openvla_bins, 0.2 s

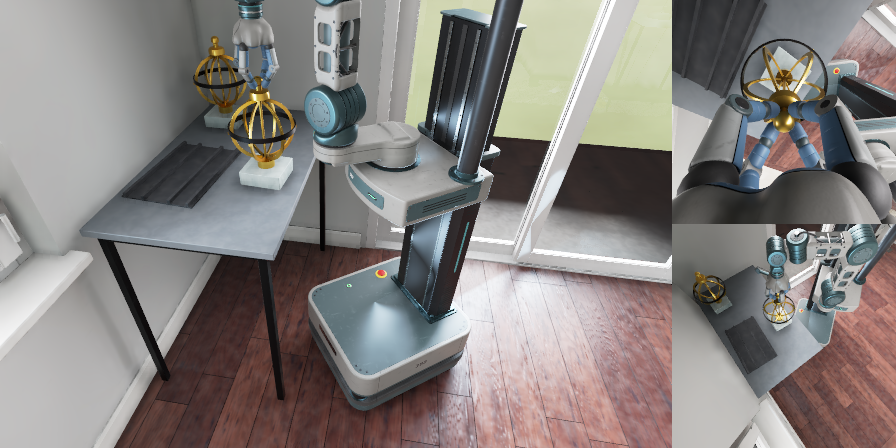R -215 -395 1116, -2 79 62, 91 27 -32, 23, tips 0 -21 157, 21 0 157, 0 21 157, -21 0 157. Base. Camera 1457, 2 -78 -62

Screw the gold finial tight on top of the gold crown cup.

128 128 128 128 129 129 14 128 125 129 133 128 131 128 134 131 121 128 131 128 128 128
